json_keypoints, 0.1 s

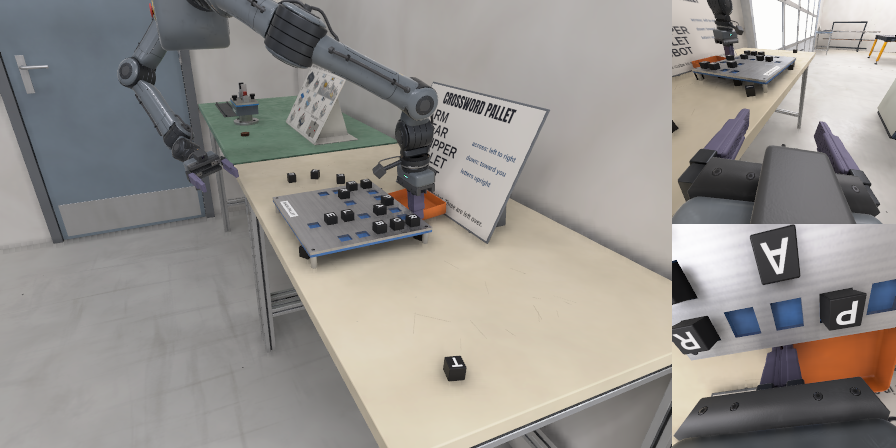R 430 -559 867, 11 0 -99, -1 100 0, 2. L 1 -184 894, 34 -92 -18, -93 -31 -18, 94. Base. Camera -97 -1391 1324, 32 84 -45, 93 -36 -2
{"right": {"points": [416.7, -558.9, 986.5, 429.7, -570.0, 867.2, 429.5, -548.1, 867.2]}, "left": {"points": [-40.0, -72.7, 914.9, -52.1, -201.3, 883.8, 54.3, -165.7, 904.0]}, "base": [0.0, 0.0, 0.000]}

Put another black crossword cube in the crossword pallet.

{"right": {"points": [425.4, -556.2, 983.7, 427.4, -567.5, 863.9, 427.0, -547.5, 863.7]}, "left": {"points": [-40.2, -72.2, 914.8, -52.4, -200.8, 883.7, 54.0, -165.2, 903.9]}, "base": [0.0, 0.1, 0.000]}
